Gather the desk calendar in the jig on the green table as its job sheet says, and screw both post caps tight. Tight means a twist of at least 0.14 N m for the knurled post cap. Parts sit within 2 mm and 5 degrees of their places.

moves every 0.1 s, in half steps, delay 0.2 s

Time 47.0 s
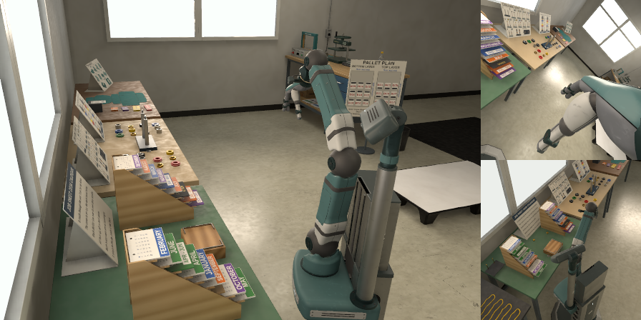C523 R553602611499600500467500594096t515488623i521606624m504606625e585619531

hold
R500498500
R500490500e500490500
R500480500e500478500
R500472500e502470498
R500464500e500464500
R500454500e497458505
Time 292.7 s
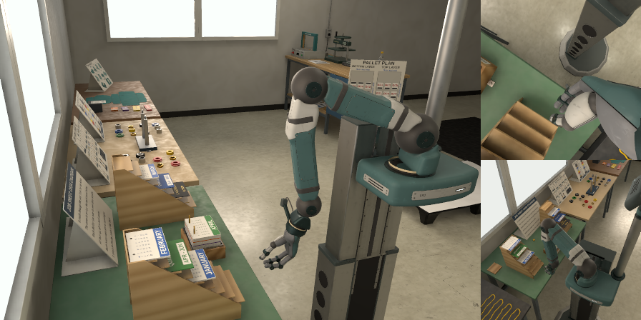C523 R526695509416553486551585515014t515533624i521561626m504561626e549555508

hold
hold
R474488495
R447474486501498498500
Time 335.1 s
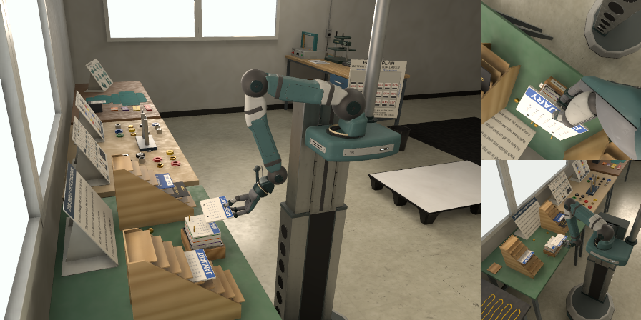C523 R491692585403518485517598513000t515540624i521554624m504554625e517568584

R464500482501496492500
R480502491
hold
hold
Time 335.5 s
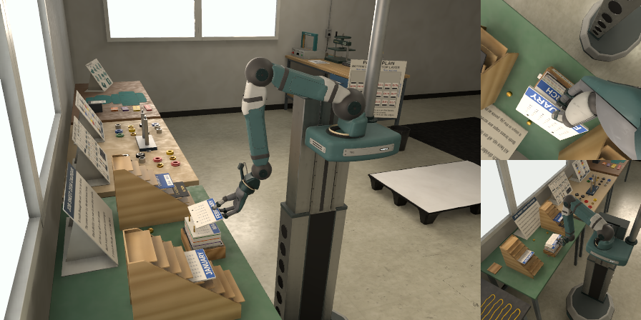C523 R482691579406528480526596515000t515540624i521554624m504554625e519560580

hold
R496504500
R492510499
R494514499
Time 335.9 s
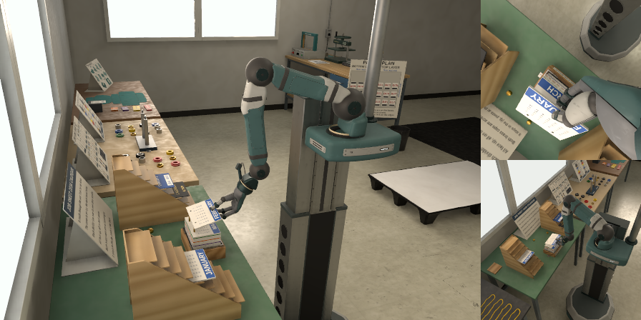C523 R481691578406529480526595515000t515540624i521554624m504554625e519560580

R498514499m501494497
R500514500
R500514500
R500514500
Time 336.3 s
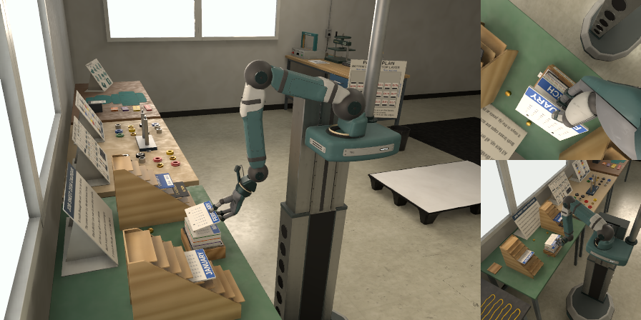C523 R479694578406529480526595515000t515540624i521554624m504554625e518563580

R502514501
R502508501
R500502500
hold
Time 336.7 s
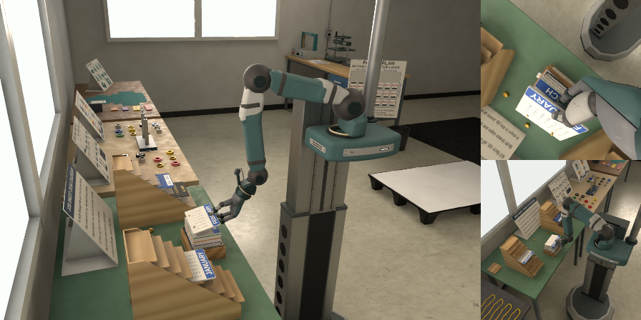C523 R479697578406529480526595515000t515540624i521554624m505554624e517566580

hold
R500502500500500496500t501514495i499493498m500496499
R500502500501500494500t500505498i500498499m500499499
R500500500501500494500t500499500i500501500m500501500
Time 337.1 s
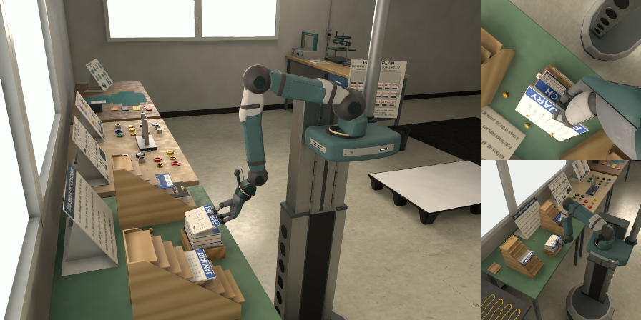C523 R479697578406529480526595515000t515540624i521554624m505554624e517566580

R500500500501500494500t500497500i500503500m500503500
R500500500502500490500t500496500i500504500m500504500
R500500500501500487500
R499500502502500486500
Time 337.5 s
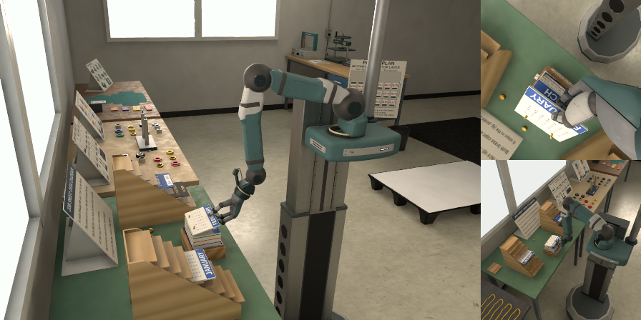C523 R479698578408533480531594515003t514537624i521556624m505556625e518565580

R497500501502500486500
R498500499502500486500
R500500500503500484500
R504500502502500486500
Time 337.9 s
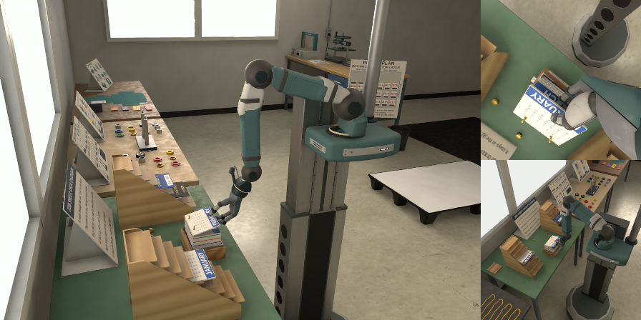C523 R479698578412543481540590516009t514535624i521559624m505559625e519562580

R507500503501500487500
R515504506502502490500
R526504511501502494500
R541496515
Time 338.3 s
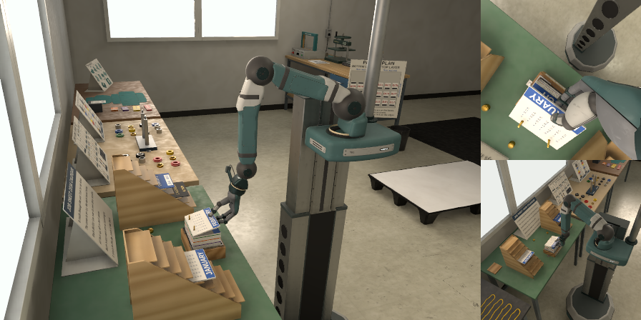C523 R480699579417552481549585518010t514535624i521559624m505559625e520559581

R555486519500504500500i500498500
R563478520499506502500t500499500i500500501m500501500
R562476522499506502500t500498500i500502500m500502500
R545482517i500503501
